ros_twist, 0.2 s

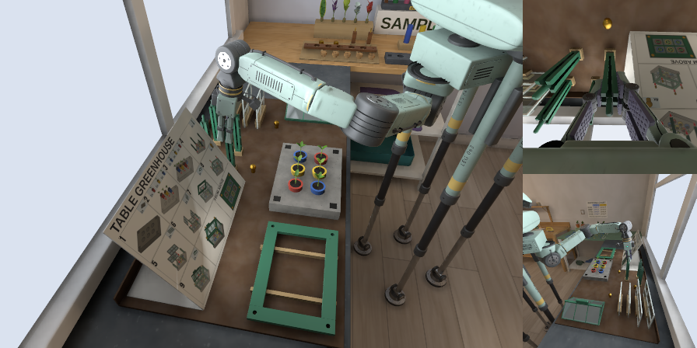R 794 -139 162, 15 -9 -98, 49 87 0, 19. Base. Camera 939 649 750, -22 -69 -69, -94 33 -2

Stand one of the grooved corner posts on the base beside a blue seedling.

twist: {linear: {x: -0.002, y: 0.001, z: 0.121}, angular: {x: 0.00, y: 0.00, z: 0.00}}
gripper: {position: 0.000}
cmd_vel: {linear: {x: 0.000, y: 0.000}, angular: {z: 0.00}}
